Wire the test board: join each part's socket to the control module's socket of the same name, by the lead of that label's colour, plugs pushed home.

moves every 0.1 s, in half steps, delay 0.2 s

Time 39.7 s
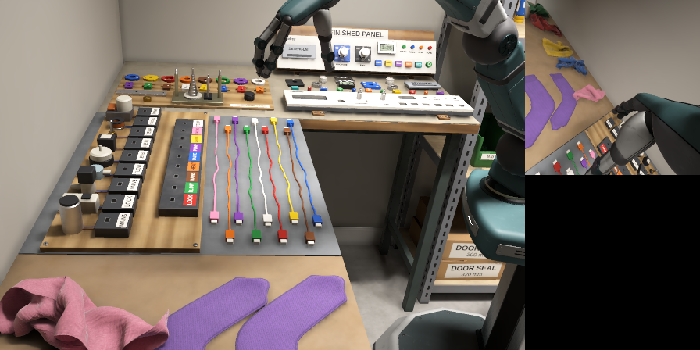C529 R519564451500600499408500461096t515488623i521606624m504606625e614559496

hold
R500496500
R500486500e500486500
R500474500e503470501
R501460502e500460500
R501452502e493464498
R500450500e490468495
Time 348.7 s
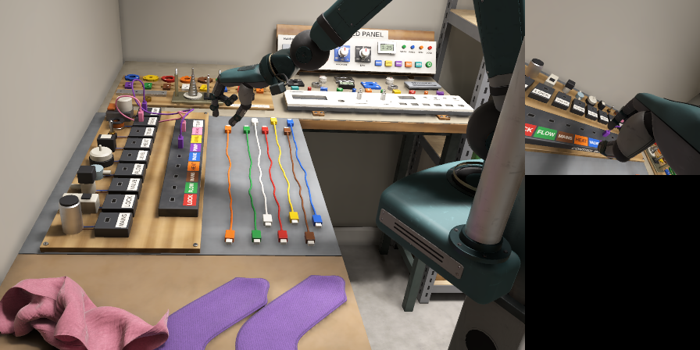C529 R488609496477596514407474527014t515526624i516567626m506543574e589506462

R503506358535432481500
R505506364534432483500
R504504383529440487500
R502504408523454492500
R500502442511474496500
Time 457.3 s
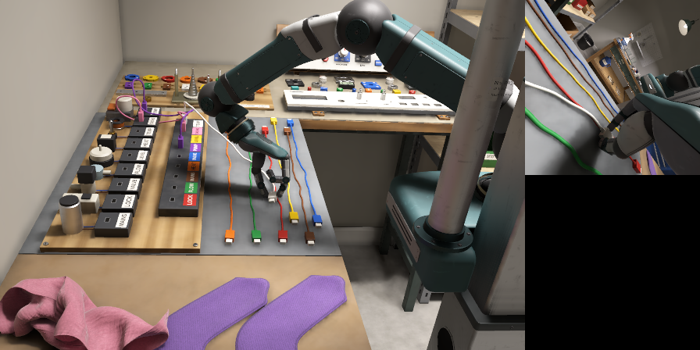C529 R516648493510594466599487492007t516531625i515562625m506544574e549552477

Rt501514496i502487496m500500497
Rt501514496i502486496m500500497
Rm500500497
Rm500500497
Rm500500497
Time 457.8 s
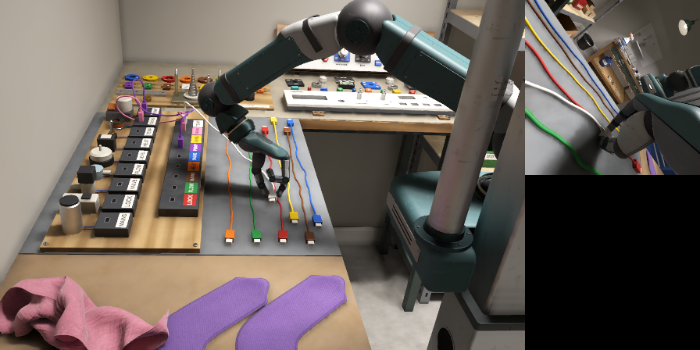C529 R516648493510594466599487492005t515533624i515561625m506544571e549552477

Rt502514496m500500497
hold
Rm500500497
R500494500
R500484500i502487495m500500497
R502468499
R503456509499502503500
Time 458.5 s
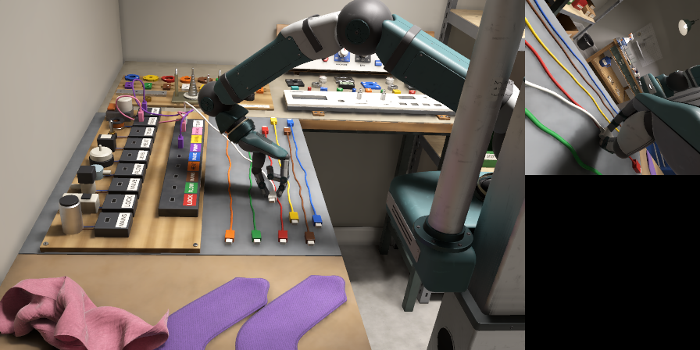C529 R515648493510594466599487492005t515533624i515561625m507544566e549552477

R507448538500506511500m500501498
R512448568500508517500
R516454590502510523500
R518460600503510526500
R518464602506510528500
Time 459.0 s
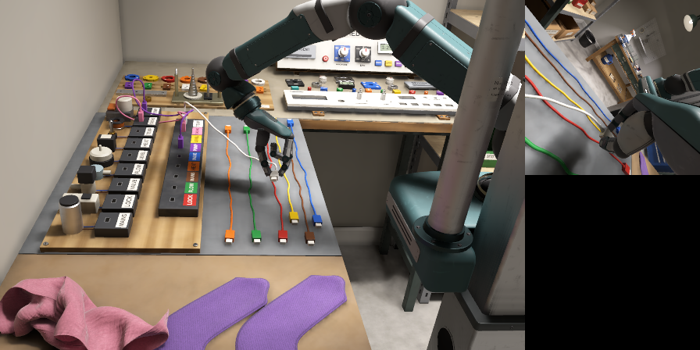C529 R517635503499594466599496488005t516533624i516561625m507545562e558543482

R518466602508508527500
R516466601509506524500
R514466601511506524500
R515466599513504523500
R514468595513502523500
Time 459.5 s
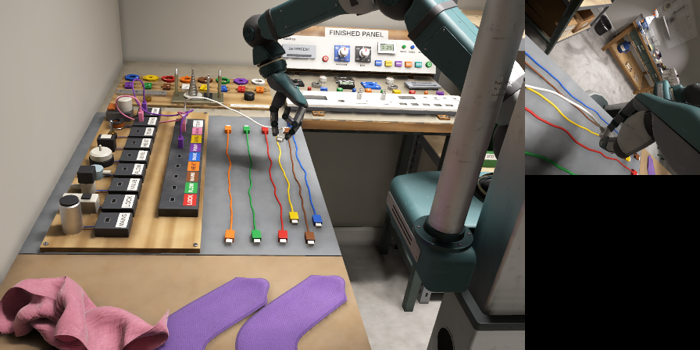C529 R521626532474592472596521480005t516533624i516561625m507545562e569538492

R510472579513500519500
R507480559509500514500
R504490528
R500498506
R497500499503502501500
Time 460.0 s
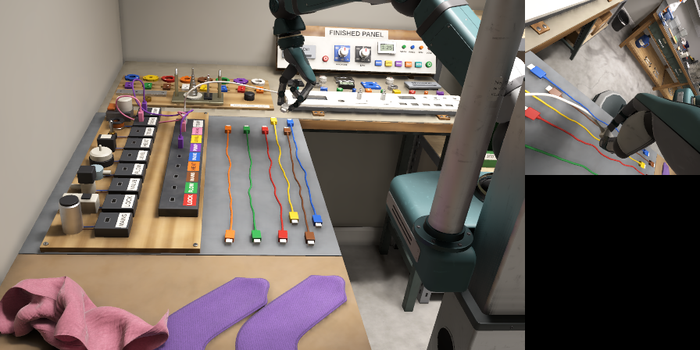C529 R524619552459589481591538482005t516533624i516561625m507545562e574539498

hold
R499500498500500500500
hold
hold
hold
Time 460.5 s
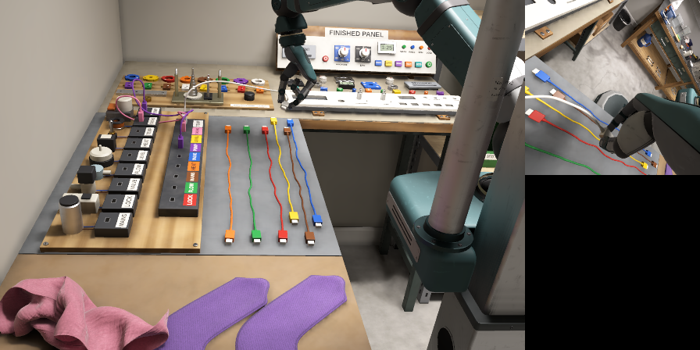C529 R524618553458589482590539482005t516533624i516561625m507545562e575538498

B498500500
B488500501
B474500501
B464500501
B466500501
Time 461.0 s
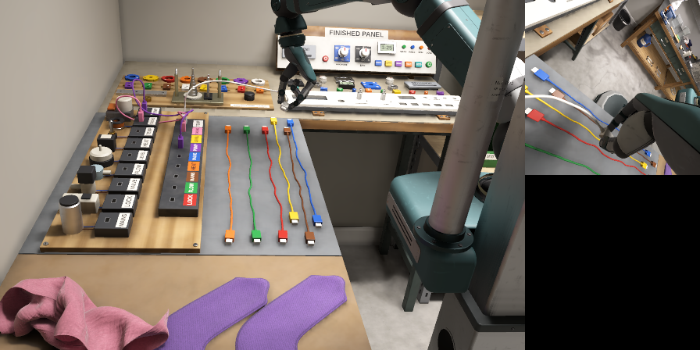C529 R524619551458589482590539482005t516533624i516561625m507545562e575539493

B478500501
B493500504
B500500514
B501500528
R499498496 B500500543
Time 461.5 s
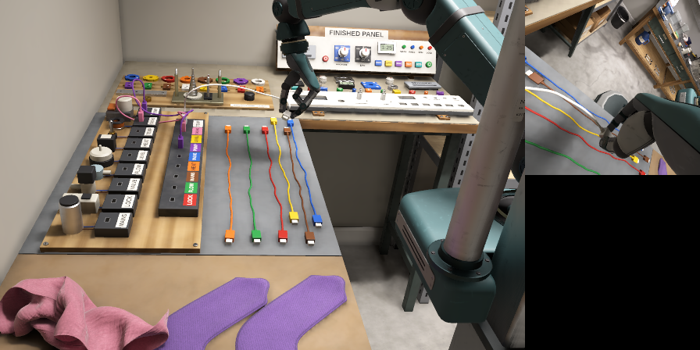C529 R524618537458589482590539483005t516533624i516561625m507545562e575538482

R496498495 B500500556
B500500566
B500500571
B500500572
B500500571
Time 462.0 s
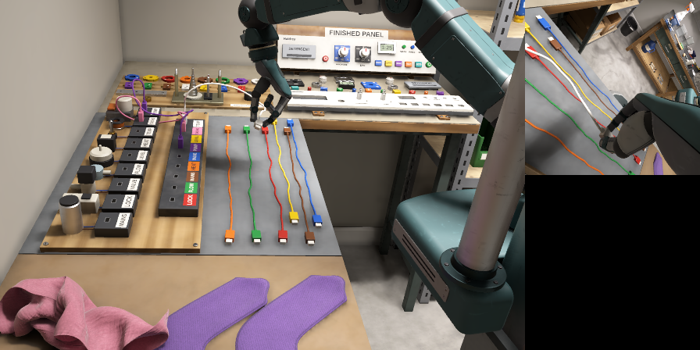C529 R504619520462589475592539498005t516533624i516561625m507545562e564539474

B500500566
B500500557
B500500547
B500500534
Rt503513496 B500500518
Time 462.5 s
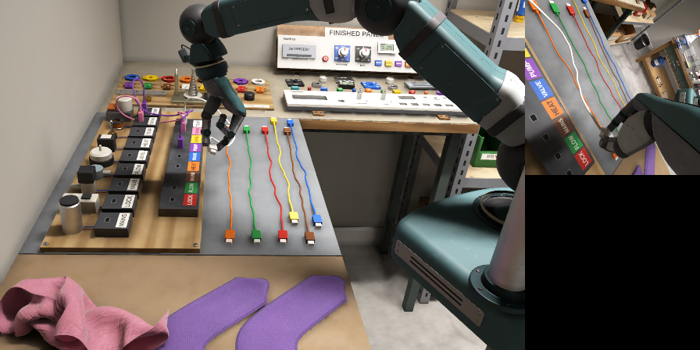C529 R480619484470589466589539523005t516533624i516561625m507545562e550539455

R503500503
R504500505
hold
hold
hold
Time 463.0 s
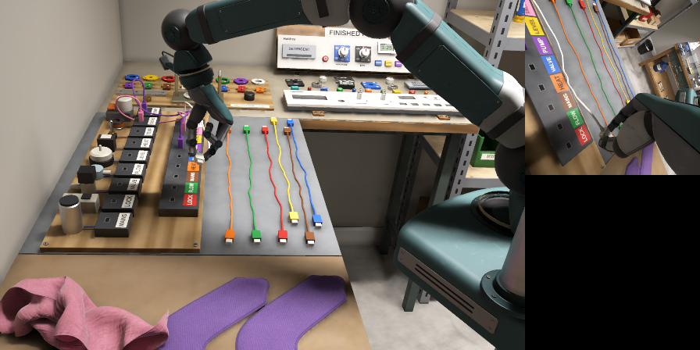C529 R477619478472589464588539527005t517533624i516560625m507545562e549538453

R504500522500500506500
R509498548502502512500
R516498577505504519500
R519498598507502525500
R520498606510502526500
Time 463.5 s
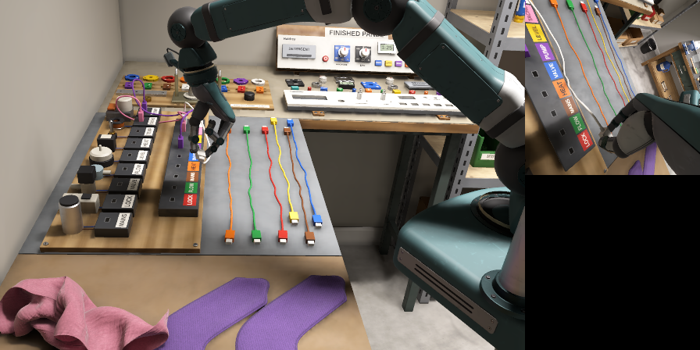C529 R478618485466588466586544527005t517533624i516560625m507545562e552536457

R519496604511502524500t500514496
R519496604513500523500
R517498605515500524500
R518498606517500524500
R518498606518500521500
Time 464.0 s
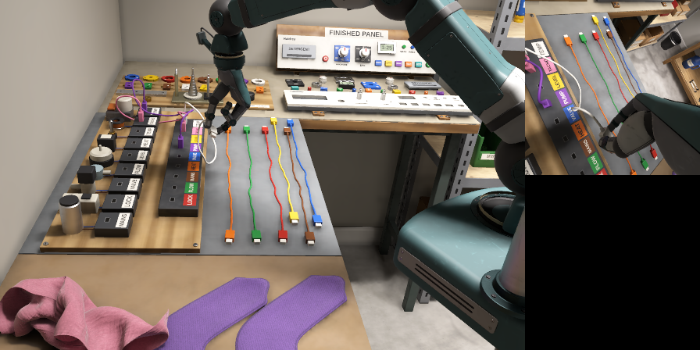C529 R483618514447581474574559532005t516533624i516560625m507545562e561533466

R518498606520498520500
R518498606521498518500
R518498606521498518500
R518498606523496517500
R510496603530492519500
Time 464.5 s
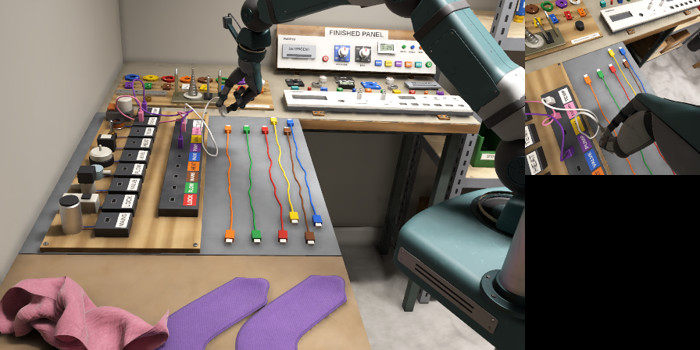C529 R487617543433573487562565544005t516533624i516561625m507545562e566535475

R497496591535486519500
R475496560539480518500
R457494529542474516500
R446494505544472516500
R442492492543470514500
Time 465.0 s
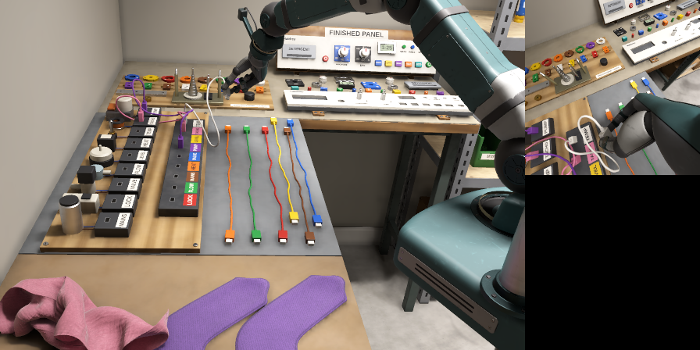C529 R486616564424565497548558566005t516533624i516561625m507545562e568538480

R438494489543472514500
R435496486543474514500
R427506480545474513500
R419518477543474512500
R412536469538478510500
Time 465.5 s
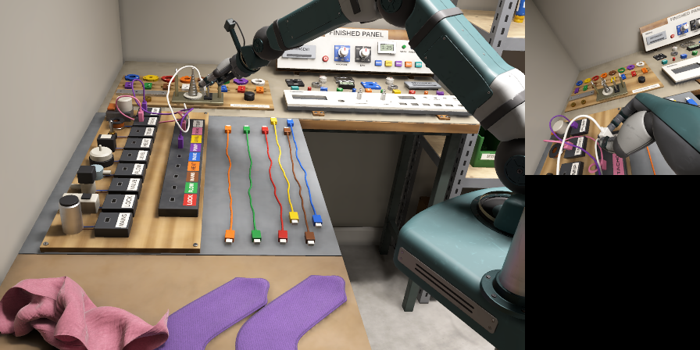C529 R470614564417555500521530593005t516533624i516561625m507545562e564540478

R412546464529480510500
R426544466522484509500
R443536472515488507500
R469520484508494504500
R490506495503498501500
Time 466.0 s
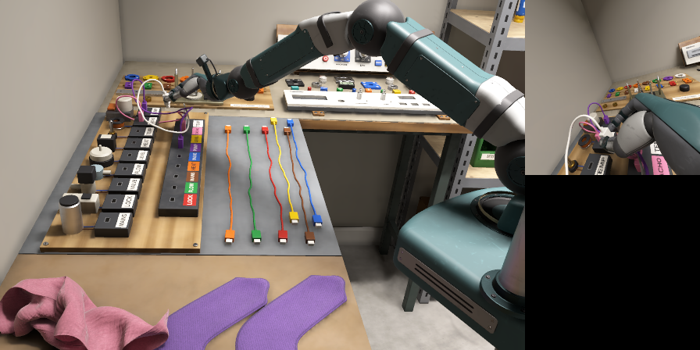C529 R447623555412548500499498600005t516533624i516561625m507545562e552557478

hold
hold
R489514500
R478528498500498500500
R467540497500496500500
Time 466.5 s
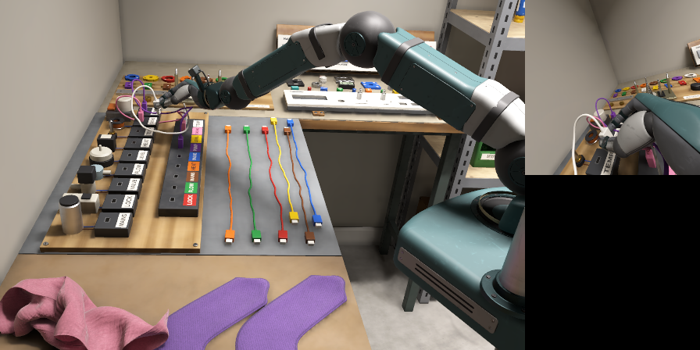C529 R444625554412547499497496600005t516533624i516561625m507545562e551558478

R463544497500496500500
R465536498
R470524498500498500500
R477510500500498500500
R481504501
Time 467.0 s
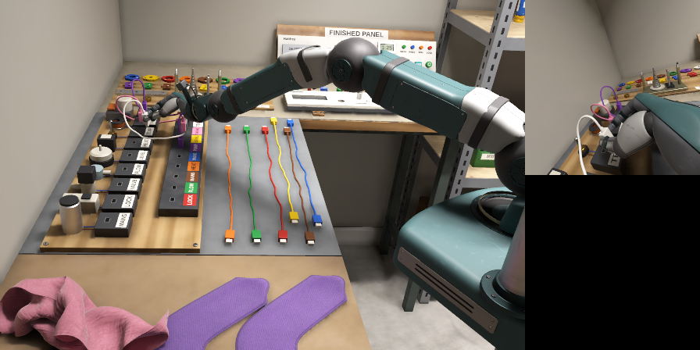C529 R435634553412547496494496600005t516533624i516561625m507545562e546574479

R485502499
R487502500499500503500
hold
R498500501500500500500
hold
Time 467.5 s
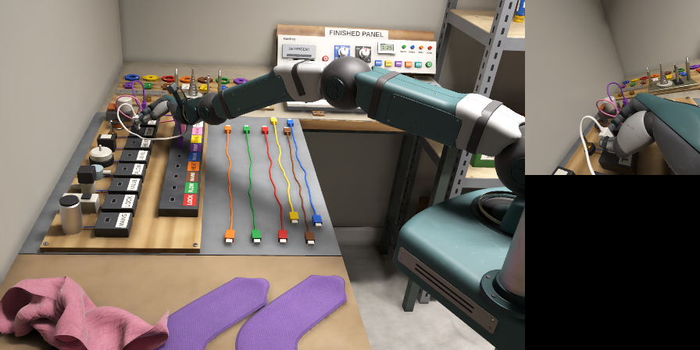C529 R430636553412547495493497600005t516533624i516561625m507545562e545580478

hold
hold
hold
R518472502500502500500
R537444503
R546428502500504500500
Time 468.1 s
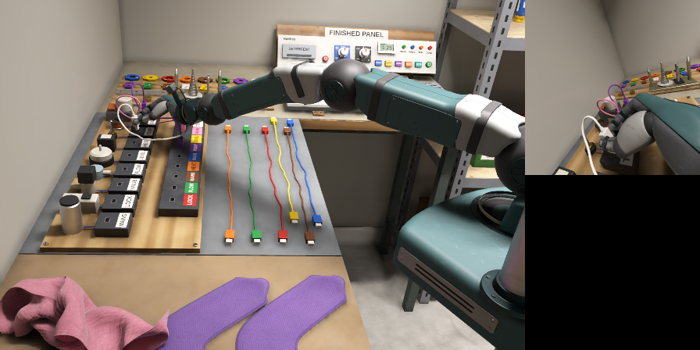C529 R431636553412547495493497600005t516533624i516561625m507545562e546577478

R544434503500504500500
R542436504500504500500
R539438501500504500500
R523460500
R507486502
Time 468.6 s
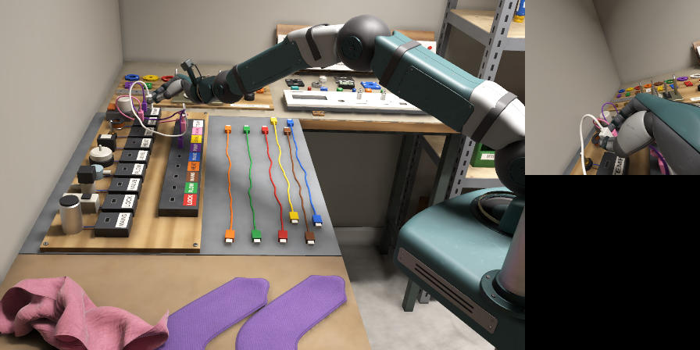C529 R442618554412547499497497600005t516533624i516561625m507545562e552554477

hold
R500500500
hold
hold
B500500499
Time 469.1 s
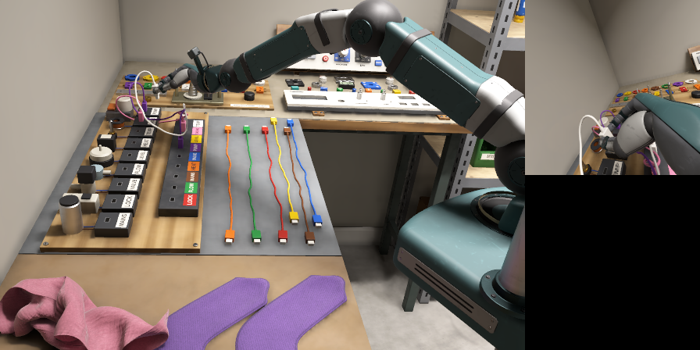C529 R444614554412547499497497600005t516533624i516561625m507545562e553552476

B500500491
B500500477
R501500504 B500500462
R503500503 B500500448
R503500501 B500500438
